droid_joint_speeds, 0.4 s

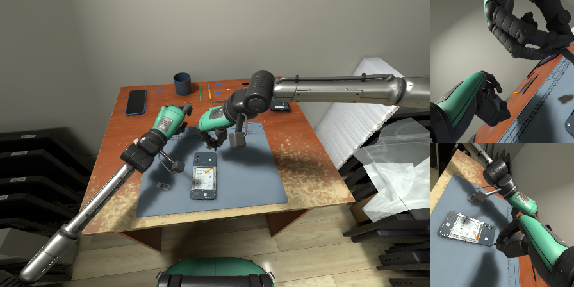R joints 99 38 -104 109 80 -43 1, 460 3 844, 6 -9 -99, 30 95 -7, 0, tips 13 38 125, 21 48 122, 4 54 123, -9 33 67, -19 34 62. L joints 13 29 -27 104 -3 -8 23, 582 94 825, 73 -26 -63, -52 38 -76, 10, tips 17 -29 107, 18 -65 108, 6 -43 74, -10 -40 66, -21 -40 60. Torso joints 217. Base. Head 0 44. Camera 148 0 1258, 60 0 -80, 0 -100 0

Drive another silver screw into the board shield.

[-0.01, -0.04, 0.01, 0.14, -0.62, -0.21, 1.08, 1.00, 0.000, 0.000, 0.000, 0.000, 0.000, 0.000, 0.000, 0.000, 0.000, 0.000, 0.000, 0.000, 0.000, 0.000, 0.000, 0.00, 0.00, 0.00, 0.00, 0.00, 0.00, 0.00, 0.89, 0.000, 0.000, 0.000, 0.000, 0.000, 0.000, 0.000, 0.000, 0.000, 0.000, 0.000, 0.000, 0.000, 0.000, 0.000, 0.000, 0.000, 0.000, 0.000, 0.00, 0.00]
